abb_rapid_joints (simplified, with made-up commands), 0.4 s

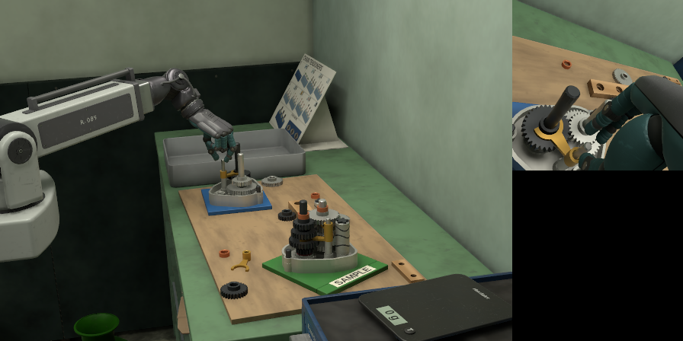R joints -36 95 22 -34 -77 74, 567 261 144, 6 8 -99, 83 -56 1, 18, tips 15 31 122, 24 65 123, 7 64 123, -8 30 76, -18 31 67. Torso joints 680. Base. Camera 305 -1556 695, 18 93 -31, 98 -20 -4
MoveAbsJ [-35.8,94.8,22.2,-33.6,-77.4,74.3], v10, fine, tool0;
g_MoveTo 18.4;
Set_thumb [14.7,31.1,121.8];
Set_index [23.9,64.7,123.2];
Set_middle [6.5,64.4,122.7];
Set_ring [-8.4,30.3,75.9];
Set_little [-17.5,31.0,67.4];
Set_torso [679.7];
Set_base [0.0,0.0,0.0];

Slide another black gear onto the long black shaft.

MoveAbsJ [-35.9,97.6,24.7,-33.4,-79.8,72.7], v80, fine, tool0;
Set_thumb [14.9,31.0,121.8];
Set_index [23.8,64.7,123.7];
Set_middle [6.6,64.6,122.6];
Set_ring [-8.4,31.3,77.9];
Set_little [-17.6,32.3,70.5];
Set_base [0.1,-0.1,0.0];
